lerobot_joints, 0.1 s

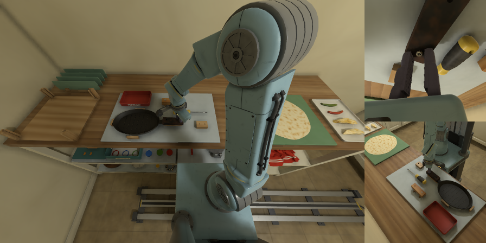R joints -25 18 10 126 -16 43 79, 383 209 73, 0 0 -100, 79 61 0, 18. Torso joints 476. Camera 11 185 591, 55 0 -83, 1 -100 0
{"j1.pos": -24.6, "j2.pos": 17.8, "j3.pos": 9.9, "j4.pos": 125.6, "j5.pos": -16.3, "j6.pos": 42.8, "j7.pos": 79.3, "grip.pos": 24, "t1.pos": 475.5}

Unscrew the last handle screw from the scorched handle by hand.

{"j1.pos": -29.6, "j2.pos": 17.4, "j3.pos": 3.1, "j4.pos": 126.0, "j5.pos": -12.1, "j6.pos": 42.1, "j7.pos": 102.7, "grip.pos": 24, "t1.pos": 475.5}
